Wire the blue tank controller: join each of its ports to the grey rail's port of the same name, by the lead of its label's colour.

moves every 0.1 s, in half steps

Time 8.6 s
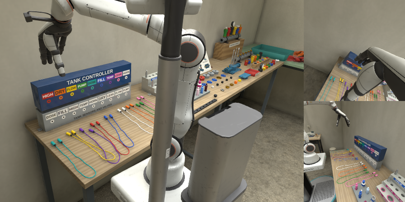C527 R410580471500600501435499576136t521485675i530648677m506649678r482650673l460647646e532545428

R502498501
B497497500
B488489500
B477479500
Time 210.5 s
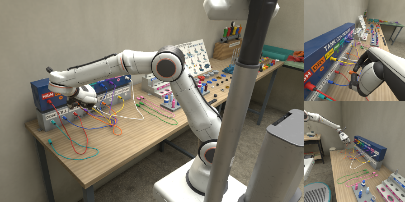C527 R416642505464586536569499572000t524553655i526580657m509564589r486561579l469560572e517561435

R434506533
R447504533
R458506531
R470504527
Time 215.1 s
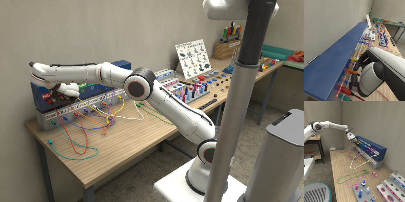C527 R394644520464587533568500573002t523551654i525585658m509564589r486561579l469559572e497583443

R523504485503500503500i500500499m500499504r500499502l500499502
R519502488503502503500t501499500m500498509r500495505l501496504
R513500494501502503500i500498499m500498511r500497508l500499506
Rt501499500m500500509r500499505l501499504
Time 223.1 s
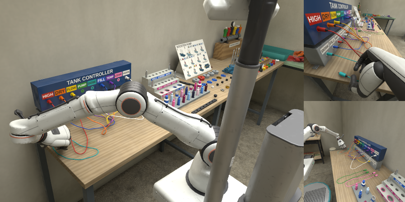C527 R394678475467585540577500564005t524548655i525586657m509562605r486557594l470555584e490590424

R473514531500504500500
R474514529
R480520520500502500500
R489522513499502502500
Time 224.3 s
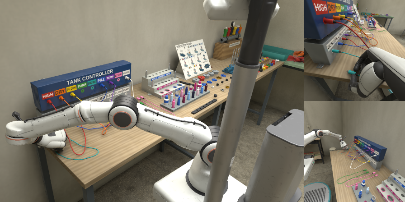C527 R388685482468585541579500561004t525549654i525585656m509562605r486557594l470555584e484604427

Ri500495500
R504502501t499499500i500499500
Rt500502499i501496498m500500499r500500498l500500499
Rt501507497i502492496m500500496r500500496l501501497
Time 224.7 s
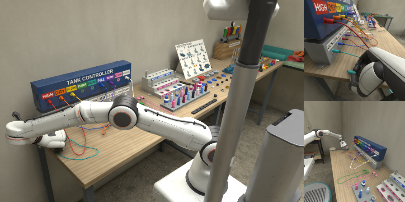C527 R388685482468585541579500561000t525550654i526582656m509562605r486557594l470555584e484604427

Rt501512495i502488494m500500495r500500496l501501496
Rm500500495r500500496l501501496
Rt501512495i502489495m500500496r500500496l501501496
Rm500500496r500500496
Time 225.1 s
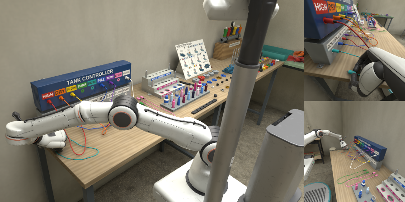C527 R388685482468585541579500561000t525552653i526580656m509562598r486557588l470557579e484604427

Rm500500496r500501496l500501497
Rm500500496r500501496l500501497
R504496500m500500496r500501496l500501497
R505488498m500500496r499501496l500501497
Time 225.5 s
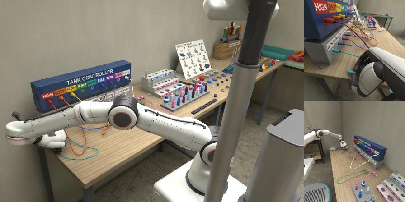C527 R388685482468586541579500561000t525552654i527580656m509562593r486558583l470558575e484604427

R508478495t501511495i501490495m500501497
R512470490t500507497i500494497m500501497r499502498l500501498
R517466483t500505499i500495498m500502498r500502498
R524464477
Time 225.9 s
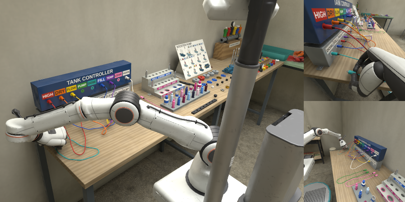C527 R390680480468585541579500561000t525552654i526580656m509563589r486560580l469559572e486598426

R530462471t500506498i501493497r500502499
R536460467t501508496i502492496
R542458462t501510496i502490495
R550458459t501511495i502489494
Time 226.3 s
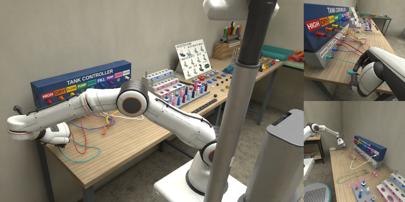C527 R397672473467585541579500562000t524552654i526580657m509564589r486561579l469559572e492586423

R561456457t502512495i502488494
R572456461t502513494i503487493
R582456469
R592458477
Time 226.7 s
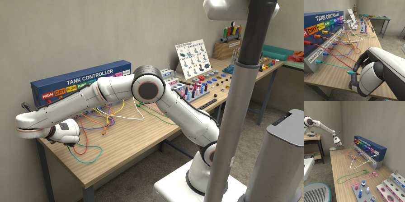C527 R412663464467585541579501562000t524552654i528579657m509564589r486561579l469559572e504571420

R597460487
R598464496
R596466511
R593466531
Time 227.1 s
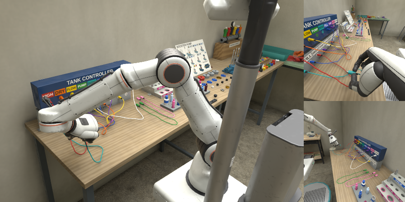C527 R432655463467585541578501562000t524552654i528579657m509564589r486561579l469559572e522557420

R586466550
R572468565
R562470579501500498500
R550472587501498498500
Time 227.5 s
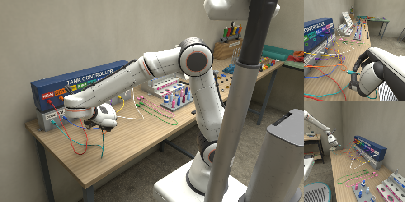C527 R448649477467585540578501563000t524552654i528579657m509564589r486561579l469559572e538550425

R542474593501496498500
R532476596501496498500
R524480601501498498500
R511482602503498499500
